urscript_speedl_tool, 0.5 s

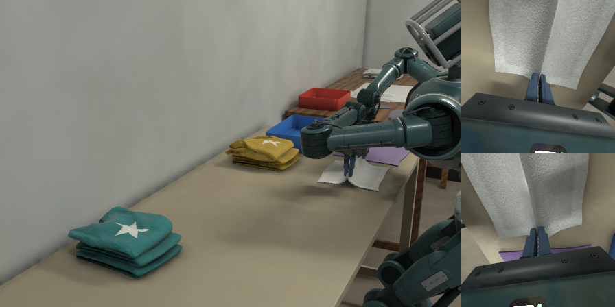R 476 631 1984, -4 100 -3, -92 -2 40, 4. L 392 631 1793, -1 100 5, 92 2 -40, 4. Base. Camera 676, 0 30 95, 100 0 0

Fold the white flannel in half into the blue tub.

speedl(in_tool([-0.002, 0.019, -0.164, -0.13, 0.01, 0.01]), a=5) # right
rq_move(255) # right
speedl(in_tool([0.009, -0.023, -0.164, 0.14, 0.03, 0.02]), a=5) # left
rq_move(255) # left
set_base([0.000, 0.000, 0.000])
